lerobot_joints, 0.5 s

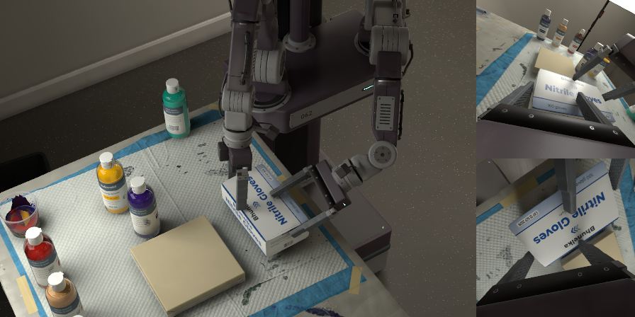R joints 43 6 140 -2 23 68, 266 -385 851, 13 -14 -98, 93 -32 17, 107. L joints -37 62 71 84 55 68, 389 -324 854, -20 -87 -45, -97 12 21, 102. Torso joints 552. Camera 1376 -936 2306, -60 31 -74, 49 87 -4
{"right_j1.pos": 43.0, "right_j2.pos": 6.5, "right_j3.pos": 139.7, "right_j4.pos": -2.1, "right_j5.pos": 22.7, "right_j6.pos": 68.3, "right_grip.pos": 97, "left_j1.pos": -36.6, "left_j2.pos": 62.4, "left_j3.pos": 71.0, "left_j4.pos": 84.0, "left_j5.pos": 55.4, "left_j6.pos": 67.5, "left_grip.pos": 92, "t1.pos": 551.8}

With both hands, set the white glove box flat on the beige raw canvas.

{"right_j1.pos": 42.8, "right_j2.pos": 1.3, "right_j3.pos": 136.1, "right_j4.pos": -1.0, "right_j5.pos": 31.1, "right_j6.pos": 68.0, "right_grip.pos": 96, "left_j1.pos": -36.7, "left_j2.pos": 58.4, "left_j3.pos": 71.4, "left_j4.pos": 81.4, "left_j5.pos": 56.8, "left_j6.pos": 71.6, "left_grip.pos": 91, "t1.pos": 552.0}
